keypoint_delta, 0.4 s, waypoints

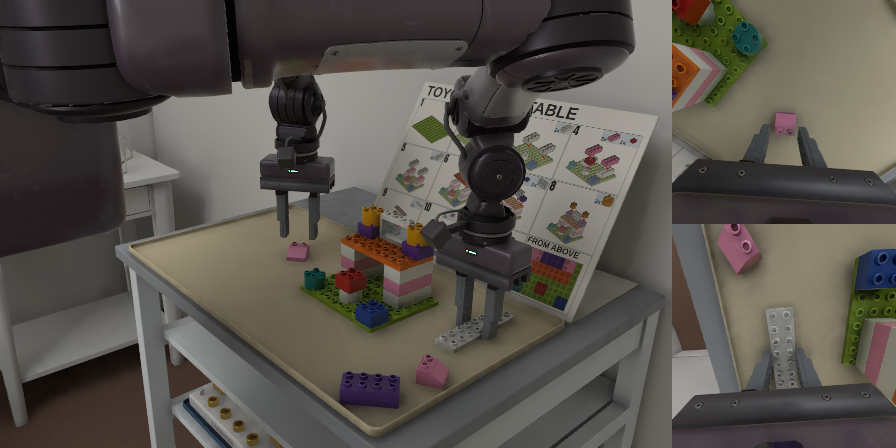R 185 405 712, 0 100 0, -66 0 76, 31. L -59 369 947, 0 100 0, -98 0 21, 37. Base. Camera 422, 0 35 94, 100 0 0

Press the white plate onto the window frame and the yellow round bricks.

R494395508480500527517500478 L500500500 B500500500
